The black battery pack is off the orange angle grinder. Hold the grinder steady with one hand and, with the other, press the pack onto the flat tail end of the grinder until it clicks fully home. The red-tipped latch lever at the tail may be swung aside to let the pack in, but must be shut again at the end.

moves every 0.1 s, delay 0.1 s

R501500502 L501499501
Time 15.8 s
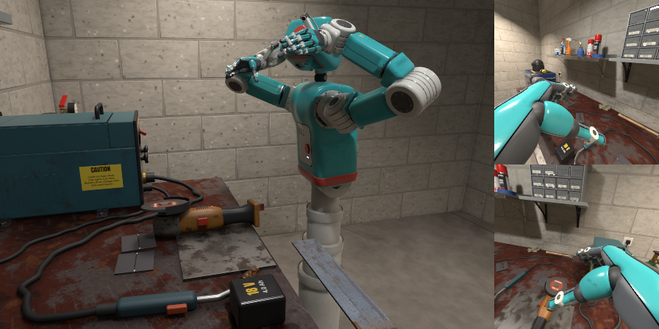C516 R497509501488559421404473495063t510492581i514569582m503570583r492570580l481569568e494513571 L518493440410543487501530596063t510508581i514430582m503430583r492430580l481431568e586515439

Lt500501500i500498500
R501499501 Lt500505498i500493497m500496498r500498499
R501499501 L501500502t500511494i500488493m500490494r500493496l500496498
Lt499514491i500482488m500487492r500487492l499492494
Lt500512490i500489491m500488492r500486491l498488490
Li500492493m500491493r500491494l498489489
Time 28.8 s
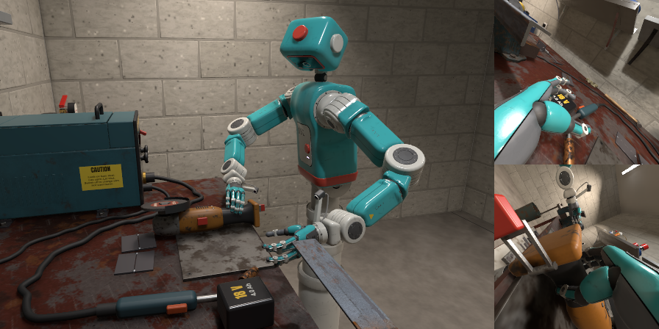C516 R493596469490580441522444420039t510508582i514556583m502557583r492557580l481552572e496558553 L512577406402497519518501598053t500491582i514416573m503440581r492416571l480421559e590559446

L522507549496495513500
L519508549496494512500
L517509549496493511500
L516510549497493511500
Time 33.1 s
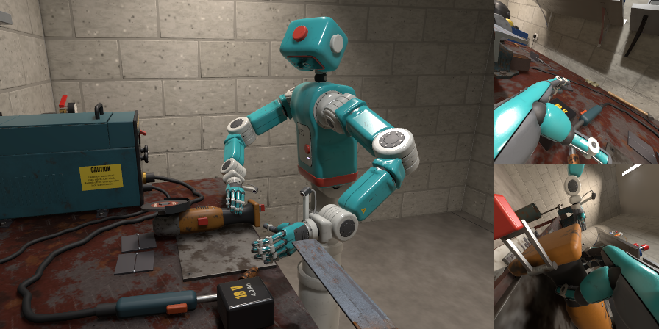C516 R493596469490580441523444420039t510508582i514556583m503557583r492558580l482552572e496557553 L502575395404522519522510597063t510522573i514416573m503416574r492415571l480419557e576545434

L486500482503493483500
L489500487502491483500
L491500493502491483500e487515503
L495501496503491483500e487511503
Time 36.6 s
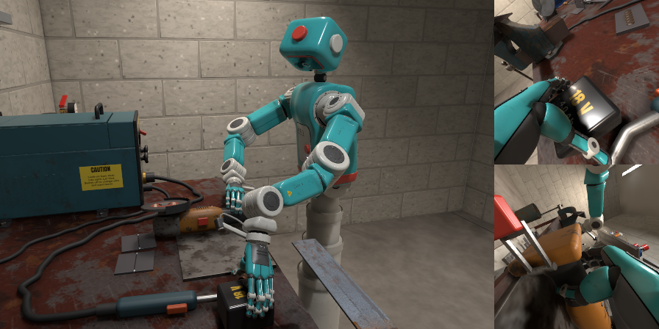C516 R493596469490580441523444420039t510508582i514556583m503557583r492558580l481552572e496557553 L497596383462592495471493595063t510522573i514416573m503416574r492415571l480418556e543554440

hold
R501500501
hold
Lt495499501m500505505
Lt487490505m499509506
Lt489484507m499512505
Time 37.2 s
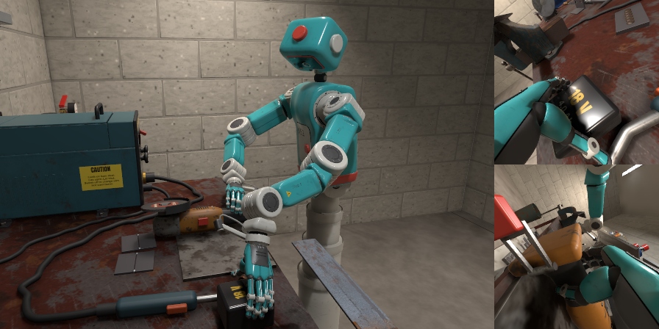C516 R493596469490580441523444420039t510508582i514556583m503557583r492558580l481552572e496557552 L497596383462593495471493595063t507521573i514416573m503418577r492415571l480418556e542553440

Lt495480506m500514504
Lt502475505m500514503
Lt503468505m501516502
Lt501469506
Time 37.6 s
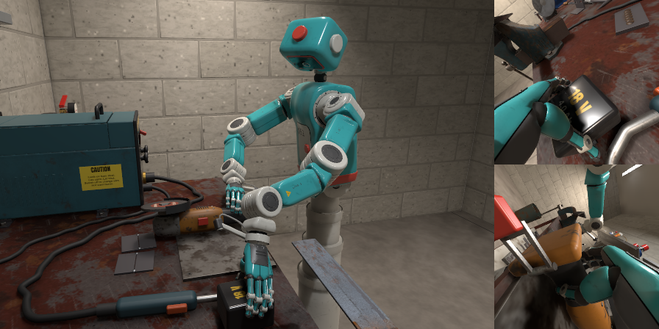C516 R493596469490580441523444420038t510508582i514556583m503557583r492558580l481552572e496557552 L496596383462593495471493595063t502512577i514416573m502423580r492415571l480417555e542553440

Lt497474505m501522502l501503503
Lt495478504m501525503l501504504
Lt493481502i500501501m501526503
Lt492482501
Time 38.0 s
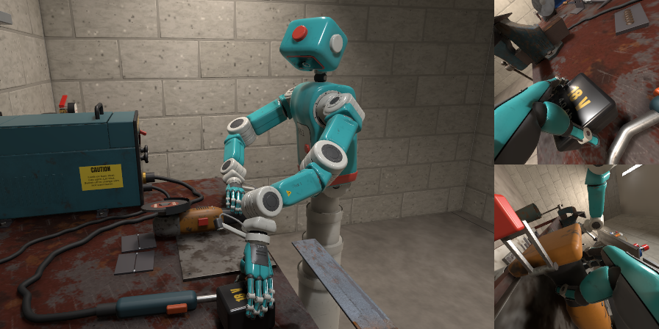C516 R493596469490580441523444420039t510508582i514556583m503557583r492558580l481552572e496557552 L497596383462592496471492595063t503505581i514416572m502420578r492415571l480418555e542553440

Lt492482501
hold
L502500503
L502499503
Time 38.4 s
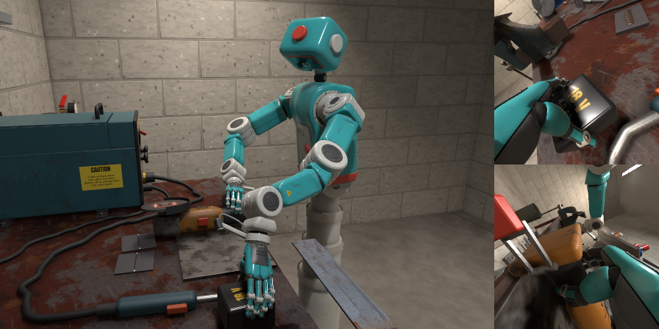C516 R493596469490580441523444420039t510508582i514556583m503557583r492558580l481552572e496557552 L497595383462592496471492595063t500505580i514416573m502421579r492415571l480418556e542553440

L502498503
L502497503
L502495503
L502492503
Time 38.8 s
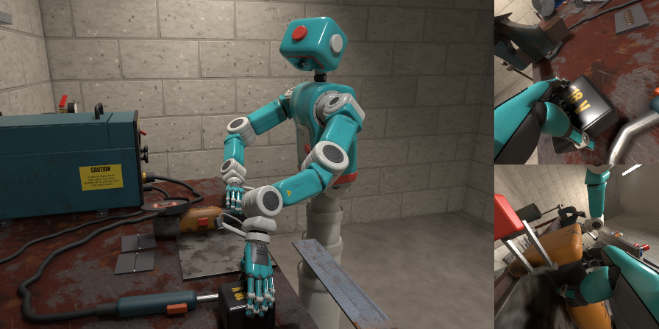C516 R493596469490580441523444420039t510508582i514556583m503557583r492558580l481552572e496557552 L497595383462593496471492595063t497505579i514417573m502422579r492415571l480419556e543553440

L502488503
L502482502t501482503
L502477502t503482503m501522501l500501501
L502476503t503482504
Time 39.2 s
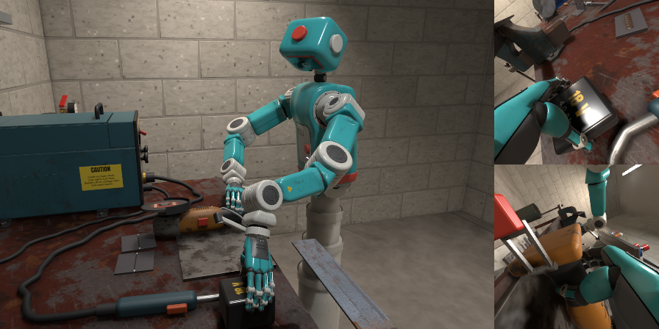C516 R493596469490580441523444420039t510508582i514556583m503557583r492558580l481552572e496557553 L497590383462592496471492595063t495505579i514417573m502423580r492415571l480420557e545552439

L503476503
L502484503l499501501
L502492502
hold
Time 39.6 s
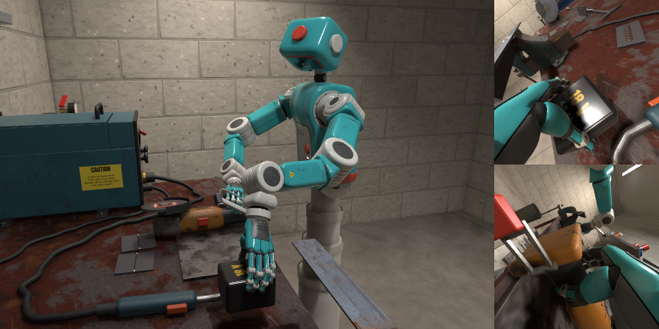C516 R493596469490580441523444420039t510508582i514556583m503557583r492558580l481552572e496557553 L497584383462592496471492595063t496506579i514417573m502423580r492415571l480420557e547551437

hold
L502496503500502504500
L502495502501503508500
L503495502502504512500
